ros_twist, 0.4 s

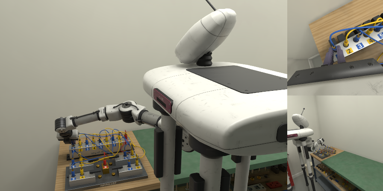R 802 488 103, 63 -16 -76, -26 -97 -1, 13. Base. Camera -575 417 774, 92 -25 -29, -27 -96 -2

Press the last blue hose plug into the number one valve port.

twist: {linear: {x: 0.001, y: -0.001, z: -0.023}, angular: {x: 0.00, y: 0.00, z: 0.00}}
gripper: {position: 0.000}
cmd_vel: {linear: {x: 0.000, y: 0.000}, angular: {z: 0.000}}
